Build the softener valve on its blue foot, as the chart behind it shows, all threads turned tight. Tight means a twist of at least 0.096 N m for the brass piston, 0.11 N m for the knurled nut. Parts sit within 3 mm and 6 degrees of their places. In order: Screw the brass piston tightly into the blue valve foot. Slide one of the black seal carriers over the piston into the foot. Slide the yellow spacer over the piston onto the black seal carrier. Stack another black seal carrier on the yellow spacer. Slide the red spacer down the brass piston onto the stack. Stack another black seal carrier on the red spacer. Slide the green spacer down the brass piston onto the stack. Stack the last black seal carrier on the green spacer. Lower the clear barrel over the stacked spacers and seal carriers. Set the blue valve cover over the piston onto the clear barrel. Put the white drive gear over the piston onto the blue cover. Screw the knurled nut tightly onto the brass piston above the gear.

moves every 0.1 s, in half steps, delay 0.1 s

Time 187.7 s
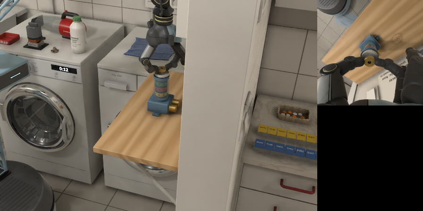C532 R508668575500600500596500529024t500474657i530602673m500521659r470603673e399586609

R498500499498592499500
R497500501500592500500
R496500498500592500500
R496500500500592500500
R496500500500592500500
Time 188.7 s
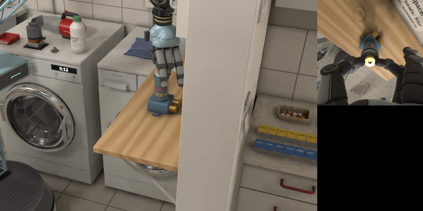C532 R508668575500600500529500404024t500475657i530599675m500522660r470599675e402589621

R496500503500592500500
R496500503500592500500
R496500503500592500500e510514529
R496500503500590500500
R496500503498590499500
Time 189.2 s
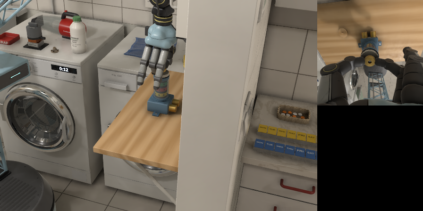C532 R508668574500600500449500414024t500475657i530599675m500521660r470599675e405591626

R496500503498592499500
R497500505500592500500
R498500504500592500500
R498500504500592500500
R498500504500590500500e512520526
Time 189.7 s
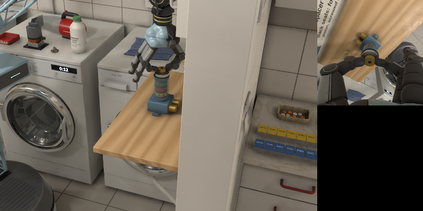C532 R508668574500600500402500480024t500474657i530599675m500521660r470599675e407595632

R498500504500580500500
R500500504500566500500
R498500504500538500500
R499500502500514500500
hold
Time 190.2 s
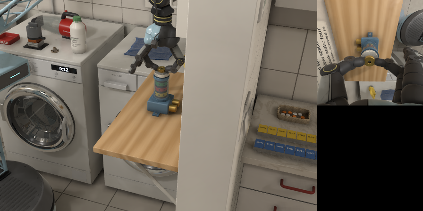C532 R507668574500600500406500535024t500474657i530599675m500521659r470599675e410598636

hold
Rt500505498m500491496
Rt500502500m500497499
Rt500499500m500500501
Rm500501500
Rt500499499
Rm500501499
Rt500497499m500503499
Rt500494501i500508495m500507500r500508495
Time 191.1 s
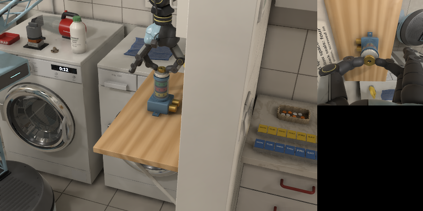C532 R507668575500600500406500535028t500472657i530599675m500523660r470599675e410598636

R500500500t500495500i500514491r500514491
Rt500498501i500519487r500519487
Rt500501500i500515489m500501500r500515489
Ri500512491r500511491
Ri500507494r500507494
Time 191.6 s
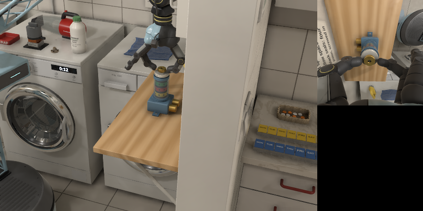C532 R508668575500600500406500534038t500468658i530617663m500529660r470617663e410599636

Ri500504496
R498500499500496500500
R498500499500476500500i500505496r500501499
R498498499500450500500i500505496
R500498500500428500500
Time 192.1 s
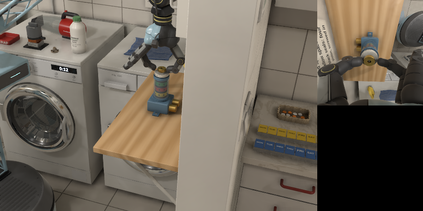C532 R507668575500600500404500528037t500469657i530620661m500529660r470624657e409598636

R500498500500416500500
R500498500500410500500e491488482
R499498497500408500500
R501500498500408500500
R500500500500410500500
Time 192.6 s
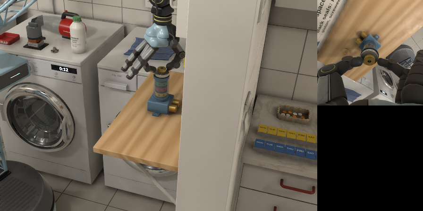C532 R507668575500600500410500456037t500469657i530624657m500529660r470624657e407595631

R500500500500410500500
R500500500500410500500
R500498500500410500500
R498498499502410501500e493490481
R500500500502410501500
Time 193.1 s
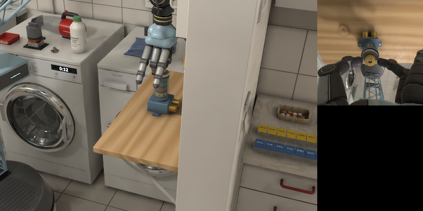C532 R508668575500600500471500404037t500469657i530624657m500529660r470624657e404591625

R503502499500410500500
R500500500500410500500
R500498500500410500500
R500498500500408500500
R500500500500408500500
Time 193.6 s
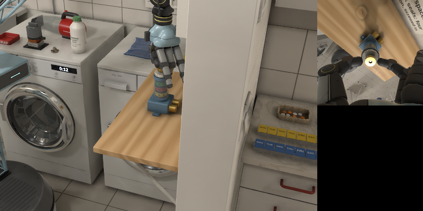C532 R508668575500600500550500413037t500469657i530624657m500529660r470624657e402588620

R499498502502410501500
R500500500502410501500e495496482
R500500500500410500500
R499500502500410500500
R499498502500410500500
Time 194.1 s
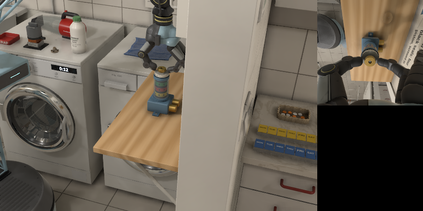C532 R508668575500600500597500477037t500469657i530624657m500529660r470624657e400586614

R499500497500410500500
R500500500500410500500
R500500500502410501500
R500498500502410501500
R498500499500416500500
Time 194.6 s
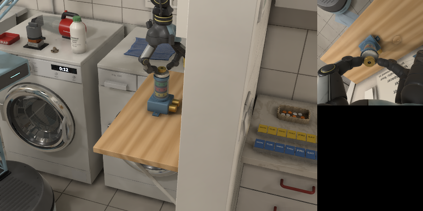C532 R508668575500600500583500555037t500469657i530624657m500529660r470624657e398585608

R498498499500428500500
R499500502500454500500
hold
R500500500500496500500
R500498500
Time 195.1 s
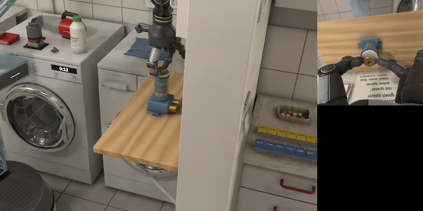C532 R508668576500600500545500590037t500469657i530624657m500529660r470624657e397585604

hold
hold
Rt500504500m500496500
Rt500505500m500495500
Rm500495500
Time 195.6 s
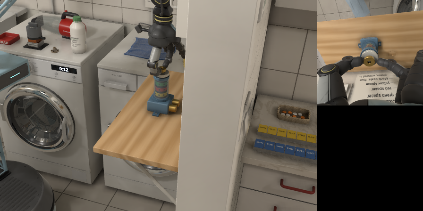C532 R508668576500600500544500590034t500470657i530624657m500527660r470624657e397585604

Rt500499500m500495500
Rm500495500
Rm500495500
Rt500501500m500499500
Rt500507498i500498502m500492496r500496504
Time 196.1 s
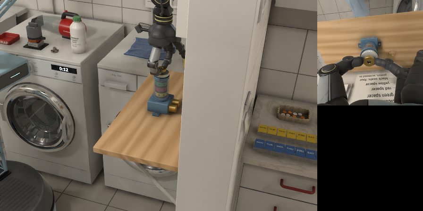C532 R508668576500600500544500590027t500470658i530624657m500521660r470624657e397585604

Rt500512495i500494505m500485491r500493506
R498500499500502500500t500513494i500492507m500481489r500493506
R500500500500518500500i500492506m500482490r500492506e503502512
R500498500500544500500t500513495i500492506m500480490r500492506
R500498500500568500500i500492506r500492506
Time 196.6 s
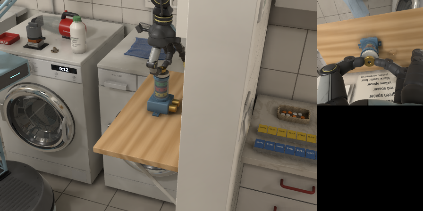C532 R508668575500600500552500585023t500474657i530616665m500520659r470615664e397585605

R500498500500582500500i500492505r500492505
R500500500500590500500i500492505r500492505
R500500500500592500500r500492505
R500500500498592499500i500494503r500492504
R498500499498592499500
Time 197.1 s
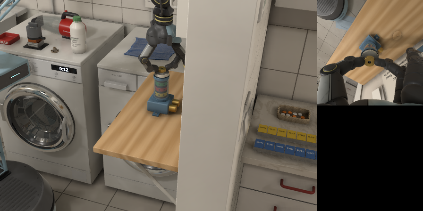C532 R508668575500600500597500526023t500474657i530605672m500520659r470603672e399586609

R498500499500592500500i500495503r500496502
R498500499501592498500i500495503r500495502e507506528
R498500499500592500500
R497500501498592499500i500498500
R498500499500592500500
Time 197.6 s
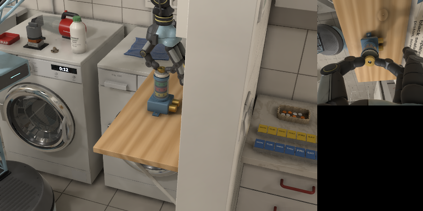C532 R508668575500600500584501446023t500475657i530598676m500521660r470595676e401588616

R497500501498592499500t500511495i500499500
R497500501500592500500i500498501
R497500501498590499500
R497500501500590500500
R497500501498592499500e509508528
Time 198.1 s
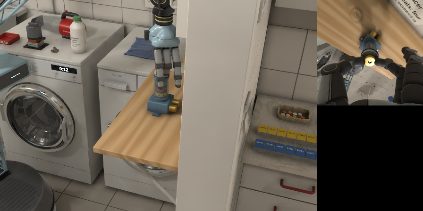C532 R508668574500600500518500402023t500475657i530595676m500521660r470595676e403589621

R497500501498592499500
R496500503498592499500
R496502503500592500500
R496500503500592500500e510514527
R496500503500592500500
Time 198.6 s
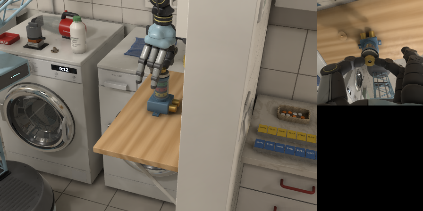C532 R508668574500600500440500420023t500475657i530595676m500521660r470595676e405592627

R496502503498592499500
R499502502498594499500
R500504500500594500500
R500504500500592500500
R501506498499588502500e516524523
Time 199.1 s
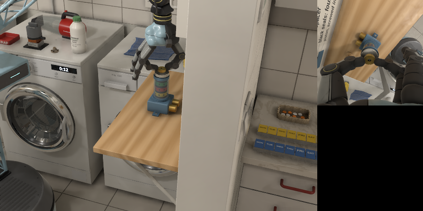C532 R507668575501600500400501490022t500475658i530595676m500520660r470595676e407595633

R500506496499578502500
R499506493500558500500
R496506489500530500500
R496506489
R495506491
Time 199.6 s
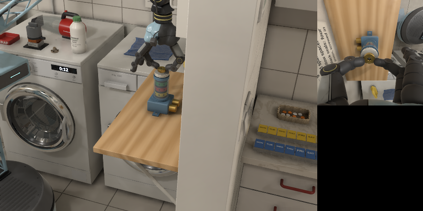C532 R508667576501600500407501538022t500474658i530595676m500519659r470595676e409598637

hold
Rt500507497m500489495
Rt500501500m500499500
Rt500499500m500501500
hold
Rt500499500m500501500
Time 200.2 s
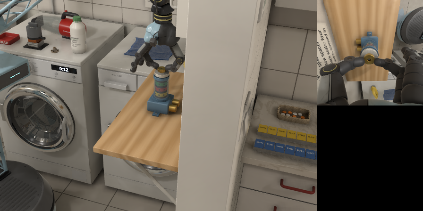C532 R507668575500600499408500539024t500473658i530595676m500520660r470595676e409598637

Rt500499500m500501500
Rt500495500m500504500
R499502497t500492500i500514492m500510500r500514493
Rt500488501i500519489m500513500r500520489
Rt500489506i500520488m500512504r500522486
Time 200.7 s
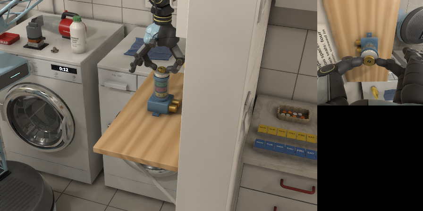C532 R507668575500600500408500539037t500467658i530602673m500528660r470602673e410599637

Rt500490512i500517488m500511510r500516489
Rt500492514i500511491m500509513r500511492
Rt500492513i500507494m500506512r500506495
Rt500491508m500510509
Rt500492503m500510504r500503497
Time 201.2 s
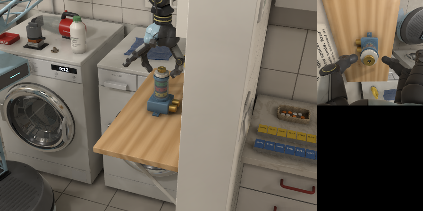C532 R507668575500600500408500539070t500452674i530623658m500544675r470622659e410599637

Rt500496500i500501499m500507502
hold
Rt500499499
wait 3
R498498499
R498490499501498498500
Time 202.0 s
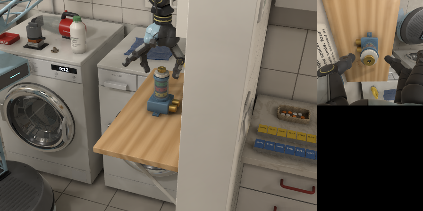C532 R507668575500600500408500539085t500445675i530624657m500553678r470622660e410599637

R496474498500492496500
R489458499496478489500
R477446502492462483500
R463438509490452480500
R450438512488450479500
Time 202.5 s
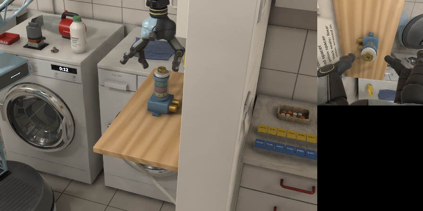C532 R505661575507600498403507524085t500445675i530624657m500553678r470622660e403591638

R447444515486450478500e391416528
R444448516483452479500
R444456516483454481500
R446466512482456483500
R454480509483462485500
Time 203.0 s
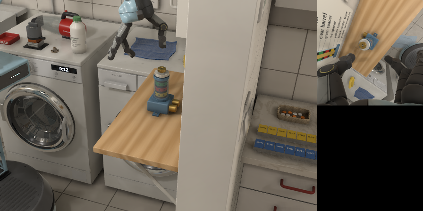C532 R493647578529596493406527478085t500445675i530624657m500553678r470622659e375569643

R472492507488478492500
hold
hold
hold
hold
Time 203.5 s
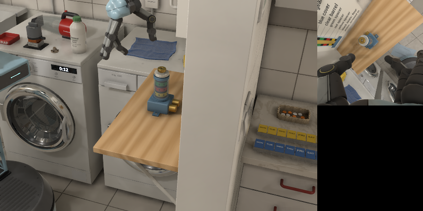C532 R487645580536593491414530460085t500445675i530624657m500553678r470622659e362562642

hold
hold
hold
hold
hold
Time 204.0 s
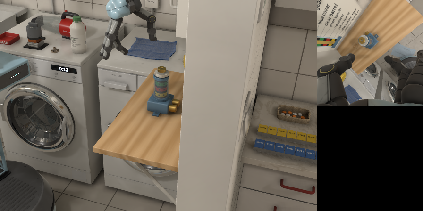C532 R486645580536593491413530460085t500445675i530624657m500553678r470622659e362562642

hold
hold
hold
hold
hold
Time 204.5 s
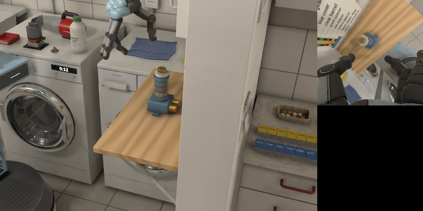C532 R486645580536593491413530460085t500445675i530624657m500553678r470622659e362562642

done
